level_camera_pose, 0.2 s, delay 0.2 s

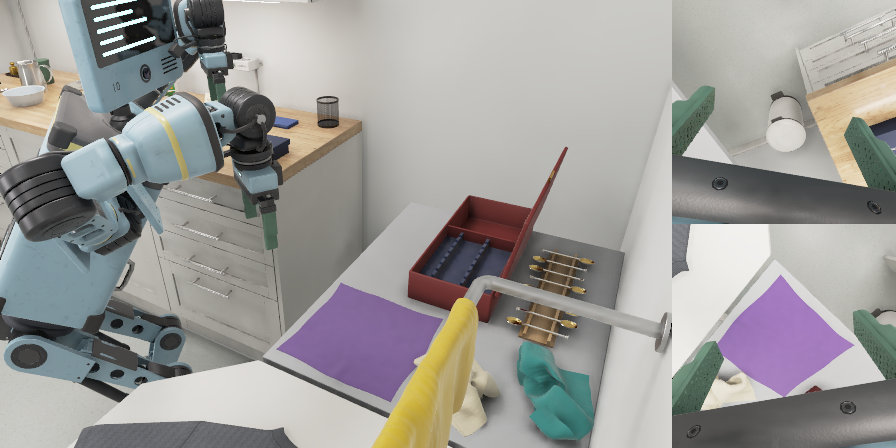R -146 457 782, 0 100 0, -42 0 91, 110. L -296 363 1226, 0 100 0, -37 0 93, 110. Base. Camera 750, -1 50 86, 100 2 0
R464614445500600500458500591110 L426591557500600500463500593110 B500500500

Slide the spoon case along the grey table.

R464613445500600500438500578110
